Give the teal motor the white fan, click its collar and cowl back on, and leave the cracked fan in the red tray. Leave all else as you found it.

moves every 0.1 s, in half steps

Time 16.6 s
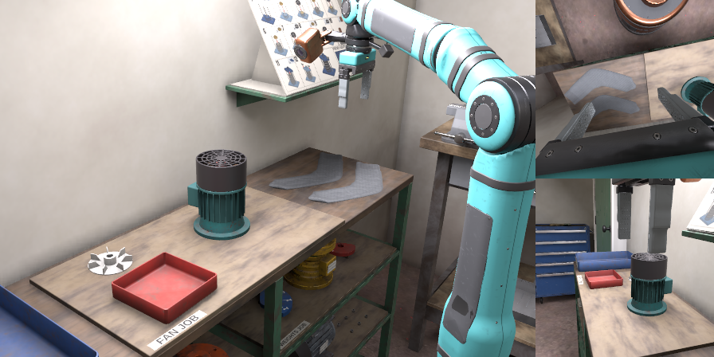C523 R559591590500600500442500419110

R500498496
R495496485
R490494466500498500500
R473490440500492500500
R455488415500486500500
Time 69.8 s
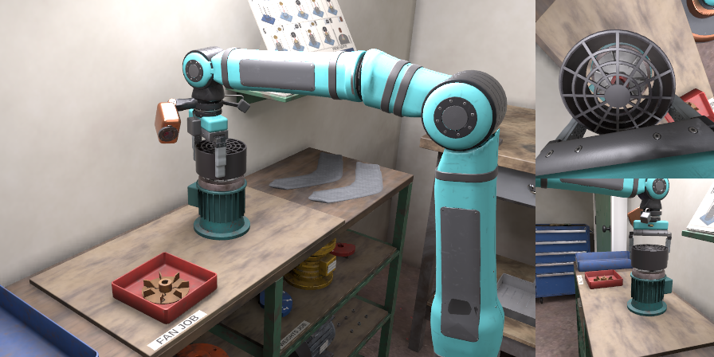C523 R470622546500600500552500415109

R503546499
R503538499
R501534498
R503534499
R501532498
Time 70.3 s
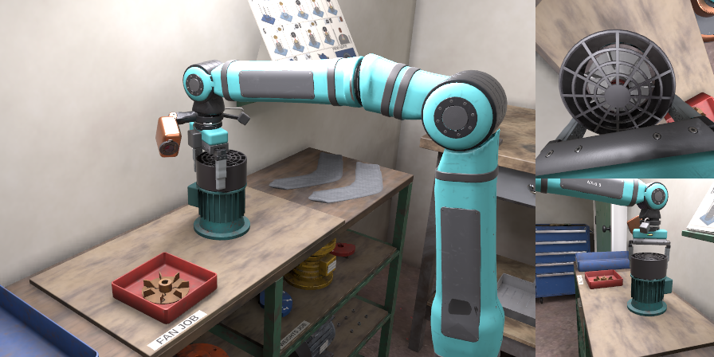C523 R470628546500600500552500415109

R500534500
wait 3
R500522500
R501512498
R501502498
R501494498
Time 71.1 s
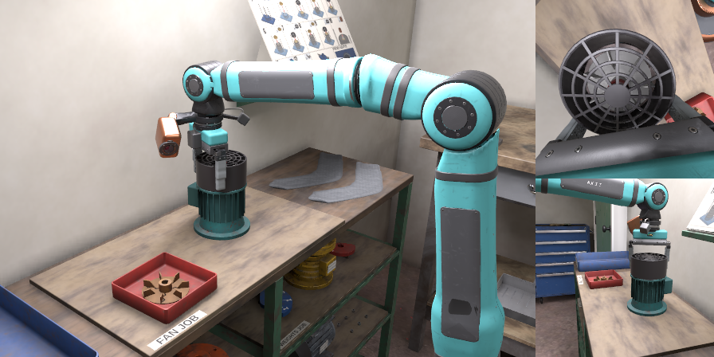C523 R470628546500600500552500415109

R501492498
hold
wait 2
R501492498500500500510
hold
hold
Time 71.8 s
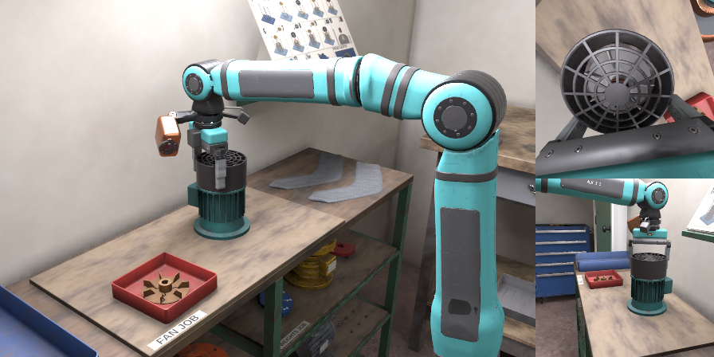C523 R470627545500600500552500415110

hold
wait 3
R496498495
R489494491
R489476491
R492454493
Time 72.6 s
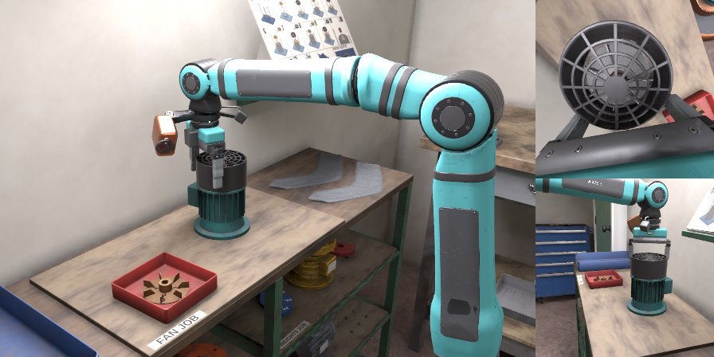C523 R468626544500600500552500415110

R499424497
R502404497501500503500
R512404491504500509500
R523418481509500517500
R535436472517500526500
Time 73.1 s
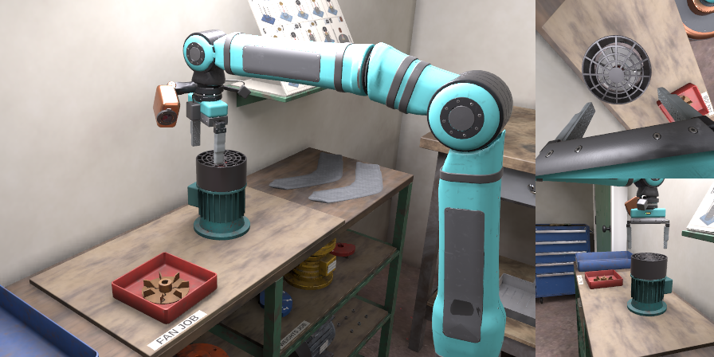C523 R469611543497600502552503415110

R544452466520500533500
R549458461522500537500
R550462460522500537500
R546466462522500534500
R538470467519500530500
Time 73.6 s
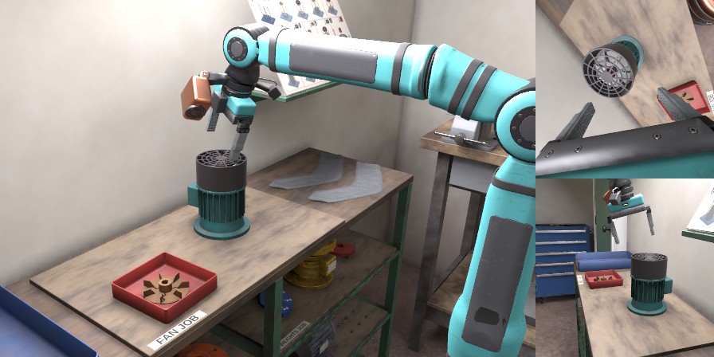C523 R479602536472594517548529417110

R527478479513500522500
hold
hold
hold
hold
